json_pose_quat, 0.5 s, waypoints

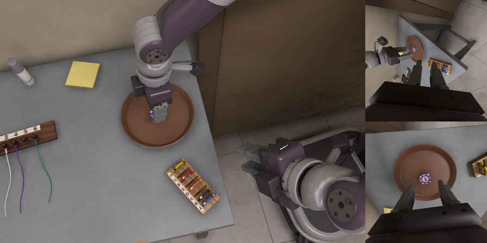R 627 -241 65, 11 0 -99, 0 100 0, 60. L 502 -25 165, 27 -62 -74, -6 76 -65, 24. Camera 651 114 727, -10 -40 -91, -95 32 -4
{"right": {"position": [0.627, -0.241, 0.065], "rotation": [0.055, 0.002, 0.998, 0.002], "gripper": 0.060}, "left": {"position": [0.502, -0.025, 0.165], "rotation": [0.116, -0.073, 0.930, -0.342], "gripper": 0.024}}

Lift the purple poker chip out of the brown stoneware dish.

{"right": {"position": [0.628, -0.241, 0.049], "rotation": [0.062, 0.002, 0.998, 0.002]}, "left": {"position": [0.529, -0.093, 0.185], "rotation": [0.170, -0.103, 0.842, -0.502]}}
